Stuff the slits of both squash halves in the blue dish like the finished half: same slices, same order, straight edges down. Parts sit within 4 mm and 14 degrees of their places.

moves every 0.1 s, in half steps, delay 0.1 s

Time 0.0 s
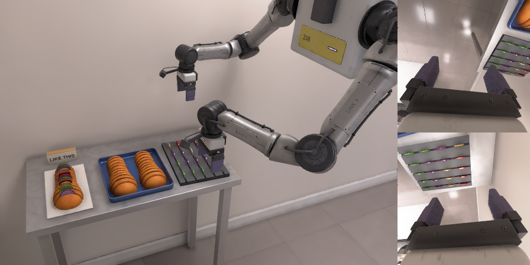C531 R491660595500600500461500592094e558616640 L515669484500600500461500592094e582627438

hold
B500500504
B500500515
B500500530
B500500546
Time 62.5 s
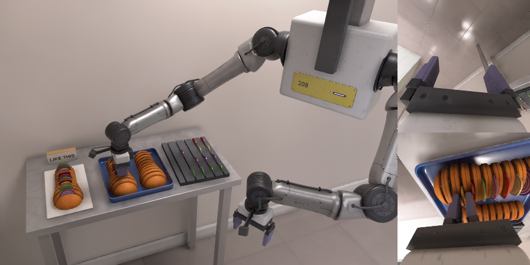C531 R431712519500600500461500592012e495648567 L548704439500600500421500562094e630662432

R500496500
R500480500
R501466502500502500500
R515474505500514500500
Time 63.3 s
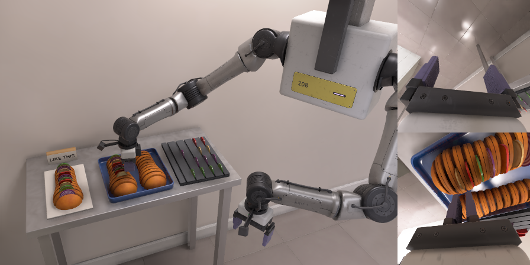C531 R441707522499600500487500599016e498650576 L548704439500600500421500562094e630662432

R620510533499576498500
R620510531499578498500
R620512531499578498500
R620512531502576499500
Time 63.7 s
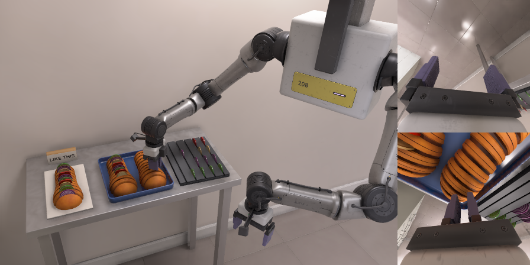C531 R466709528500600499540501592017e514657591 L548704439500600500421500562094e630662432

R618512532502576499500
R618510532500576500500
R614510530499574498500
R588508524500560497500
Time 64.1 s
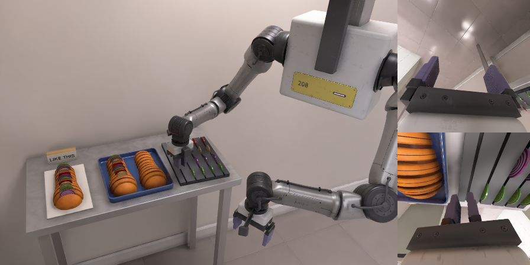C531 R491711535499600500582501557017e537666599 L548704439500600500421500562094e630662432

R553506512502542499500
R521504506500522500500
R507506502500508500500
R501506502
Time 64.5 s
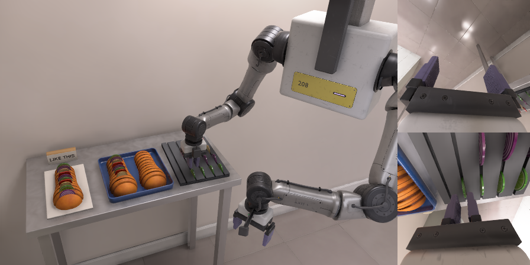C531 R501712537500600499594500534017e553670600 L548704439500600500421500562094e630662432

hold
hold
hold
R500518497
R500534497500500500497
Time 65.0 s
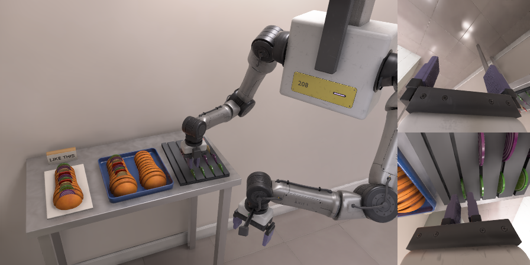C531 R501713537500600500594500534017e554670600 L548704439500600500421500562094e630662432

R500538497
R500528500
R500516500
R500508500
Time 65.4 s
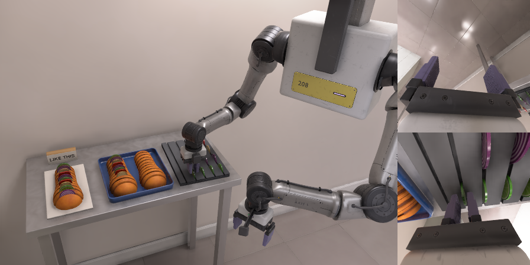C531 R501720537500600500594500534017e554671599 L548704439500600500421500562094e630662432

R500504500
R500502500500498500497
hold
R500500500500500500497
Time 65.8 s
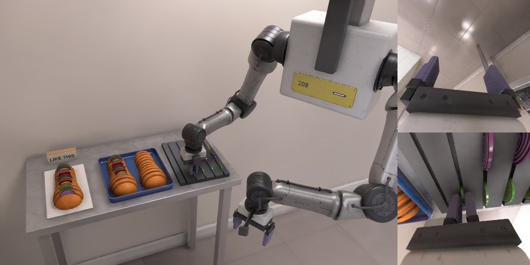C531 R501721537500600500594500534012e555671598 L548704439500600500421500562094e630662432

hold
R500500500500500500497
hold
hold
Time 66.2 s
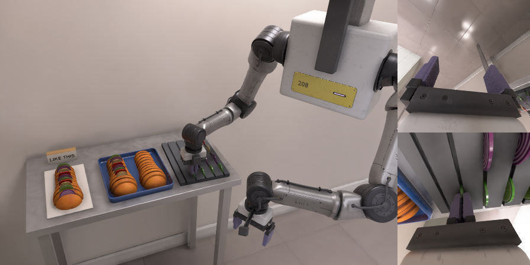C531 R501721537500600500594500534003e555671598 L548704439500600500421500562094e630662432

hold
R500480500e492494507
R497462500500498500500e487492509
R483462496500486500500e470490508
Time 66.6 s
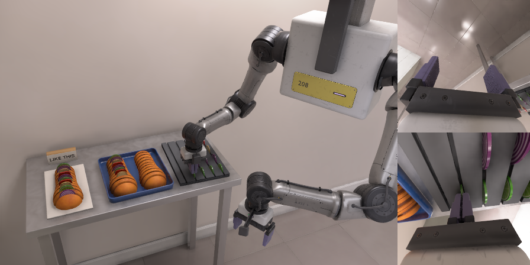C531 R501717537500600500594500535002e553670600 L548704439500600500421500562094e630662432

R465474488500472500500e448488501
R431476476500450500500
R400474465500434500500
R383472461500426500500
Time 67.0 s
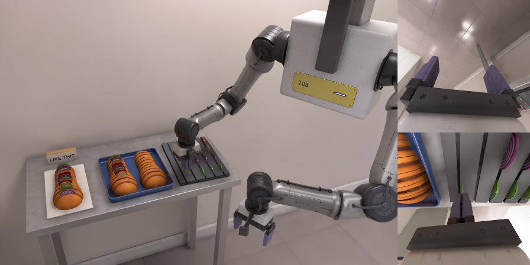C531 R491713533500600500582500558002e543668599 L548704439500600500421500562094e630662432

R383472461500424500500
R386474461500424500500
R386476461500424500500
R385476460498424501500
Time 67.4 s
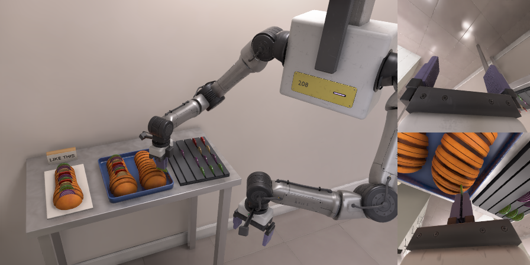C531 R464707524501600500533499594002e513657589 L548704439500600500421500562094e630662432

R385476460498424501500
R386480461500424500500
R389482462500426500500
R417488472498440501500
